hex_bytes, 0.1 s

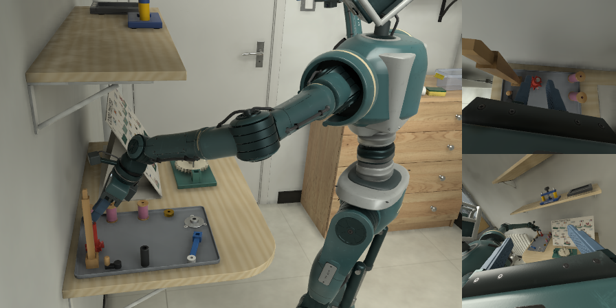R 286 157 1608, -76 7 -65, -64 12 76, 110. L -301 609 928, -58 81 -3, -6 0 100, 30. Base. Camera 729, 2 43 90, 100 -4 0

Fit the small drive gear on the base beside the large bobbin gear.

8008008008008008000007FC7FD80A800800800BA5800800800
